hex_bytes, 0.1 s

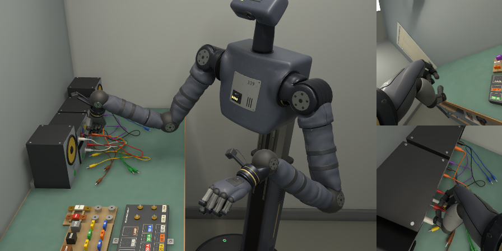R -426 815 1357, -34 88 -32, 0 34 94, 2, tips 18 34 106, 19 56 108, 7 46 62, -10 43 56, -22 42 51. L 67 665 710, -44 82 -37, 62 58 53, 9, tips 18 -30 106, 18 -65 108, 7 -43 74, -10 -40 66, -21 -39 59. Base. Camera 929, 1 48 88, 100 -2 0

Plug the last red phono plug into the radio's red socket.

8327FE812800800800FFF80B8397DD80D7CD7DA800800800800800800800800800800800800800800800E6F800800800800800800800800800800800800800800800800800800
